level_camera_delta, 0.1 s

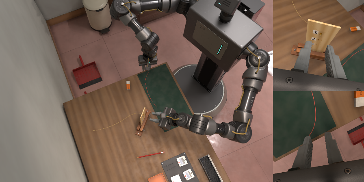R 8 1495 764, -10 99 -9, -98 -11 -14, 24. L 43 1386 411, -73 62 29, 37 0 93, 26. Base. Camera 1600, -3 93 38, 100 4 0

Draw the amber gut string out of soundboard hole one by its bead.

R500521499502517495498 L491512506497500493498 B500500500
